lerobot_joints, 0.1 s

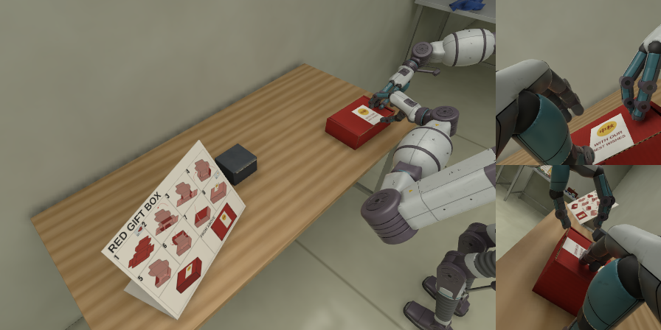R joints 72 54 -74 93 130 -48 -86, 644 -147 846, 5 40 -91, 0 91 40, 119, tips 21 -12 152, 30 128 154, 6 128 155. L joints 54 36 -76 128 -35 -84 81, 598 8 911, 64 -1 -77, -77 1 -64, 50, tips 22 -23 153, 30 -93 155, 5 -93 154. Torso joints 499. Base. Camera 144 1055 1697, 54 -43 -72, -65 -76 -4
{"right_j1.pos": 72.2, "right_j2.pos": 54.2, "right_j3.pos": -73.6, "right_j4.pos": 92.9, "right_j5.pos": 130.4, "right_j6.pos": -47.7, "right_j7.pos": -85.7, "right_grip.pos": 100, "right_thumb_x.pos": 20.9, "right_thumb_y.pos": -11.6, "right_thumb_z.pos": 152.5, "right_index_x.pos": 29.8, "right_index_y.pos": 127.6, "right_index_z.pos": 154.3, "right_middle_x.pos": 6.1, "right_middle_y.pos": 127.6, "right_middle_z.pos": 154.8, "left_j1.pos": 54.0, "left_j2.pos": 36.2, "left_j3.pos": -76.4, "left_j4.pos": 127.8, "left_j5.pos": -34.7, "left_j6.pos": -83.6, "left_j7.pos": 80.5, "left_grip.pos": 42, "left_thumb_x.pos": 21.6, "left_thumb_y.pos": -23.2, "left_thumb_z.pos": 152.8, "left_index_x.pos": 30.1, "left_index_y.pos": -93.2, "left_index_z.pos": 154.8, "left_middle_x.pos": 5.4, "left_middle_y.pos": -93.3, "left_middle_z.pos": 154.5, "t1.pos": 498.7, "forward.pos": 0.0, "left.pos": 0.0, "turn_left.pos": 0.0}

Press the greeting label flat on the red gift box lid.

{"right_j1.pos": 71.9, "right_j2.pos": 54.0, "right_j3.pos": -73.8, "right_j4.pos": 92.4, "right_j5.pos": 130.6, "right_j6.pos": -47.7, "right_j7.pos": -86.3, "right_grip.pos": 100, "right_thumb_x.pos": 21.0, "right_thumb_y.pos": -11.7, "right_thumb_z.pos": 152.5, "right_index_x.pos": 29.6, "right_index_y.pos": 127.2, "right_index_z.pos": 154.9, "right_middle_x.pos": 6.1, "right_middle_y.pos": 127.8, "right_middle_z.pos": 154.8, "left_j1.pos": 54.2, "left_j2.pos": 36.1, "left_j3.pos": -76.1, "left_j4.pos": 125.7, "left_j5.pos": -34.6, "left_j6.pos": -81.8, "left_j7.pos": 81.4, "left_grip.pos": 42, "left_thumb_x.pos": 21.8, "left_thumb_y.pos": -22.4, "left_thumb_z.pos": 152.8, "left_index_x.pos": 30.1, "left_index_y.pos": -93.6, "left_index_z.pos": 154.7, "left_middle_x.pos": 5.5, "left_middle_y.pos": -93.8, "left_middle_z.pos": 154.5, "t1.pos": 498.8, "forward.pos": 0.1, "left.pos": 0.1, "turn_left.pos": 0.0}
